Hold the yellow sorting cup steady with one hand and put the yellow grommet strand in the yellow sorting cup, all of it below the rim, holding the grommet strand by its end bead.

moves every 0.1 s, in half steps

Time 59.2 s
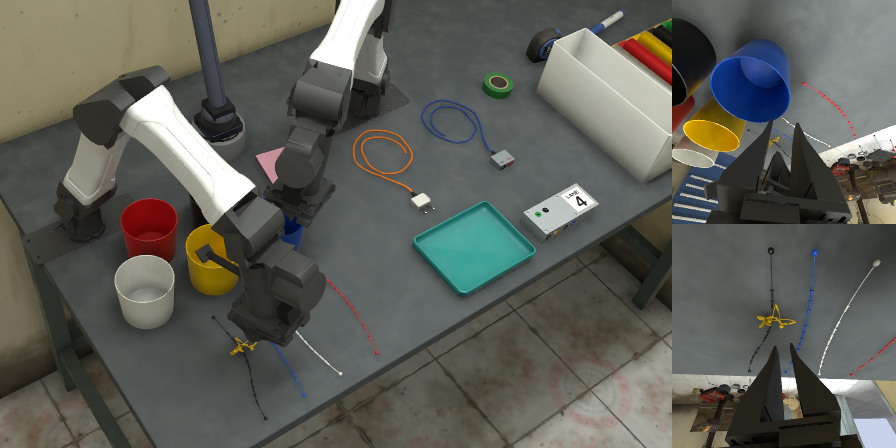C550 R500787428517598490554500584015 L509767471482592465592503460026

hold
hold
hold
hold
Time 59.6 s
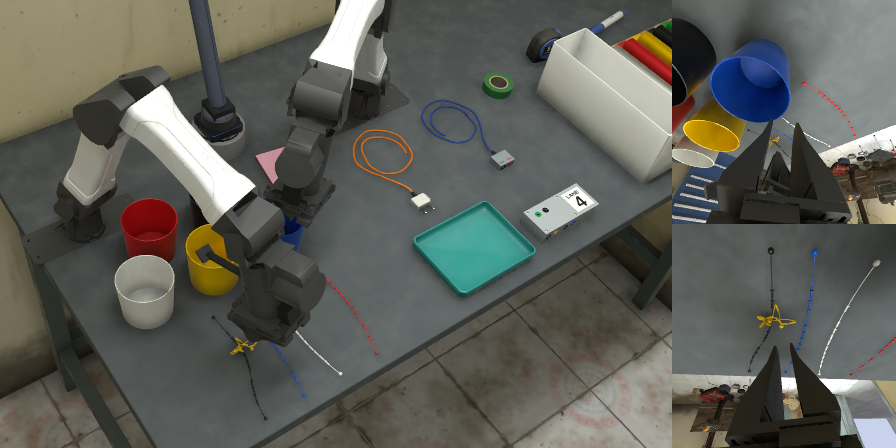C550 R500787428517598490554500584015 L509767471482592465592503460026

hold
hold
hold
hold
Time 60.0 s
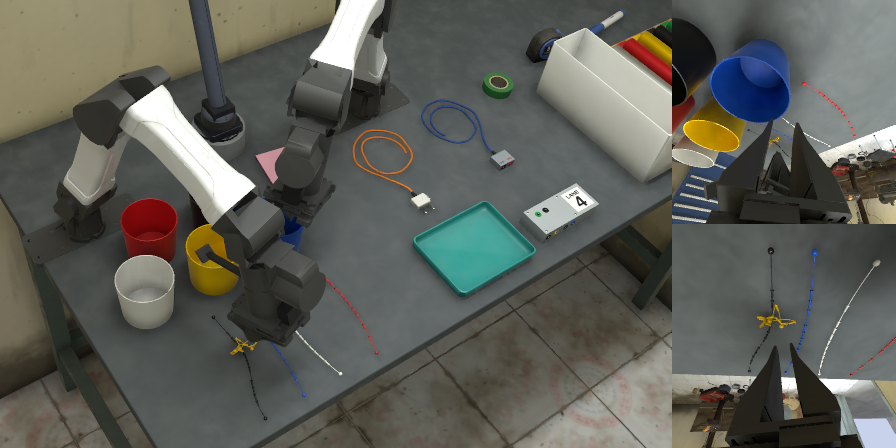C550 R500787428517598490554500584015 L509767471482592465592503460026

hold
hold
hold
hold
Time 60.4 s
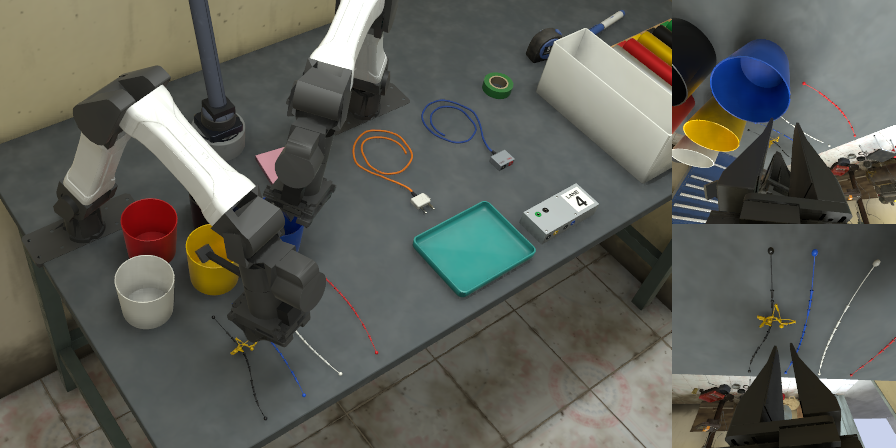C550 R500787428517598490554500584015 L509767471482592465592503460026

hold
hold
hold
hold
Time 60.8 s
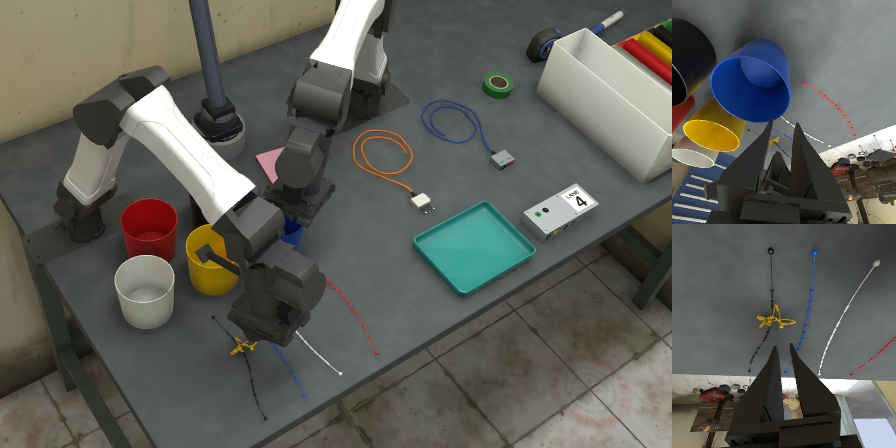C550 R500787428517598490554500584015 L509767471482592465592503460026

hold
hold
hold
hold
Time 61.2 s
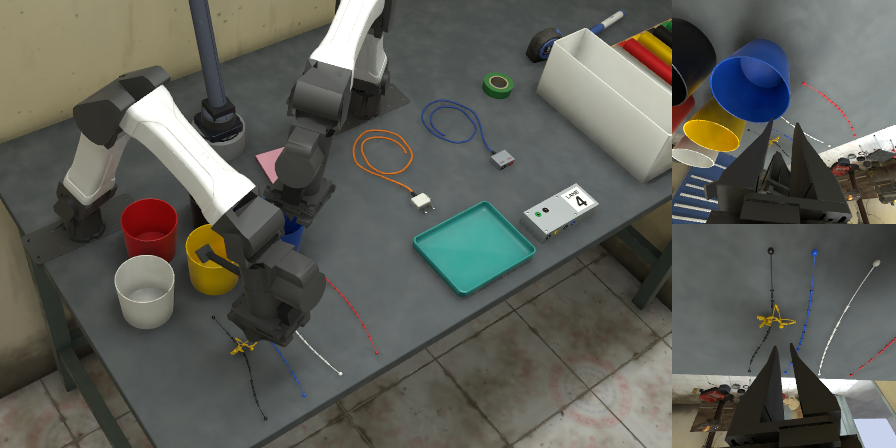C550 R500787428517598490554500584015 L509767471482592465592503460026

hold
hold
hold
hold
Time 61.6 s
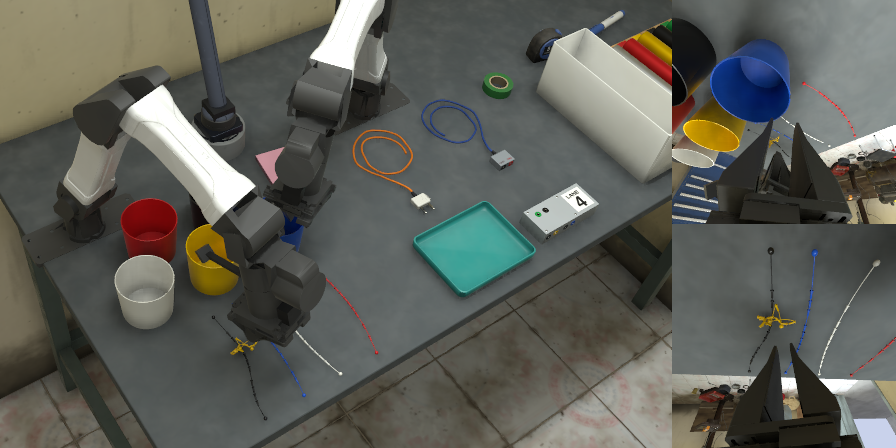C550 R500787428517598490554500584015 L509767471482592465592503460026

hold
hold
hold
hold
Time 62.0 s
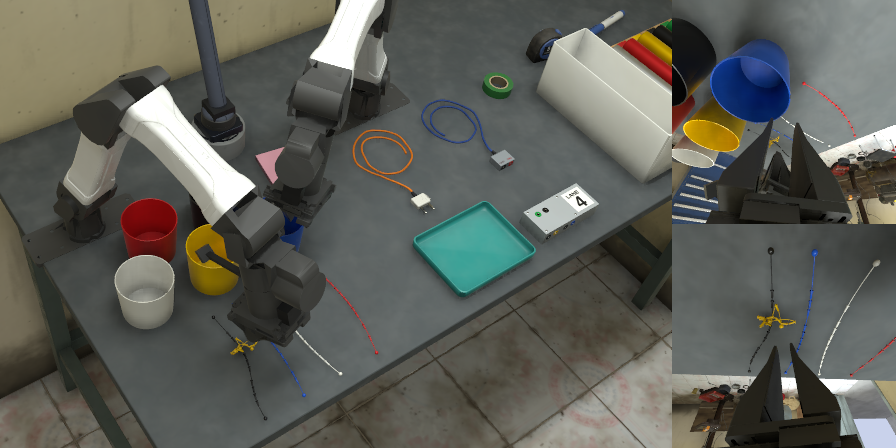C550 R500787428517598490554500584015 L509767471482592465592503460026

hold
hold
hold
hold
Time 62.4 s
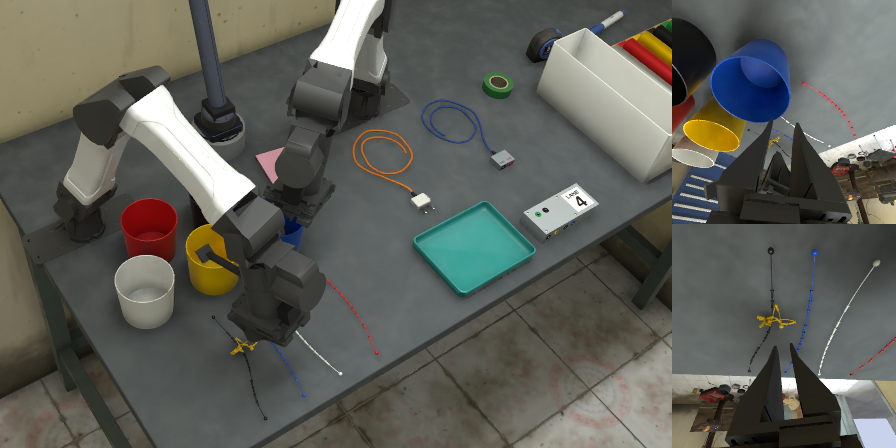C550 R500787428517598490554500584015 L509767471482592465592503460026

hold
hold
hold
hold
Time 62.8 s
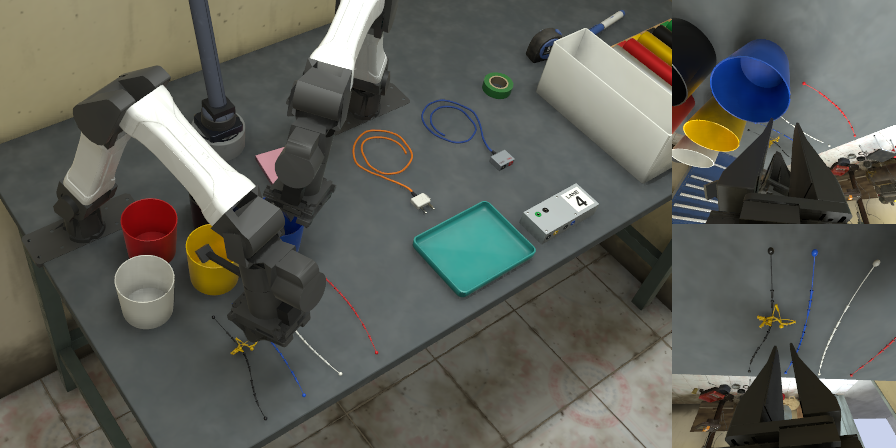C550 R500787428517598490554500584015 L509767471482592465592503460026

hold
hold
hold
hold
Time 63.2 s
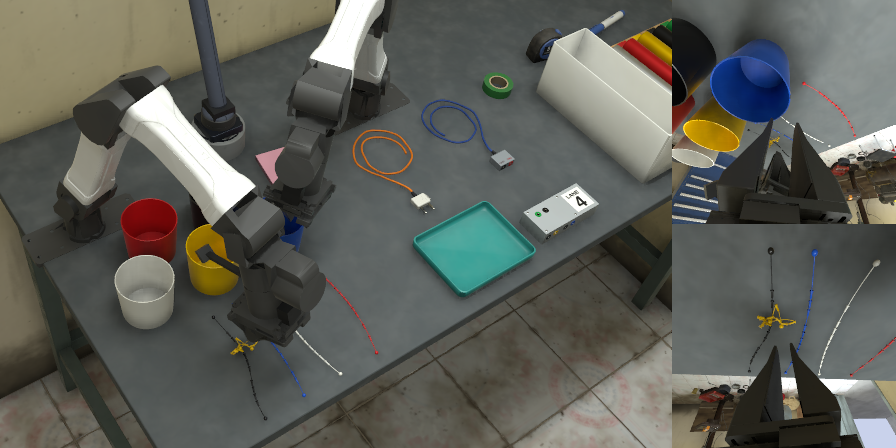C550 R500787428517598490554500584015 L509767471482592465592503460026

hold
hold
hold
hold
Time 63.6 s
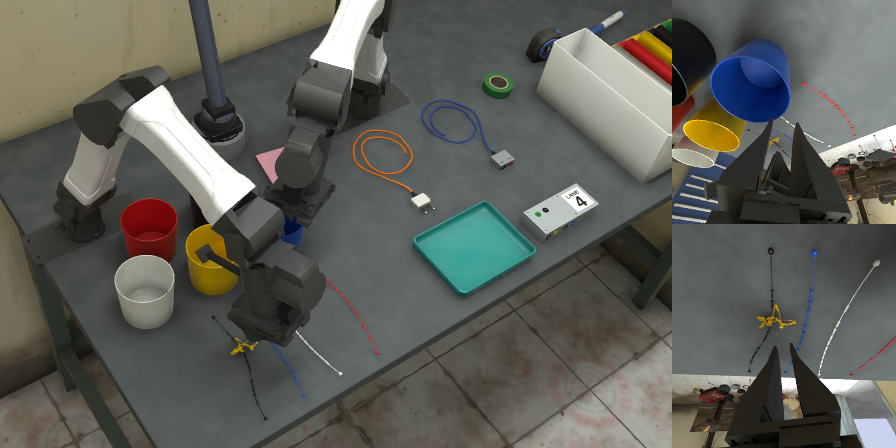C550 R500787428517598490554500584015 L509767471482592465592503460026

hold
hold
hold
hold
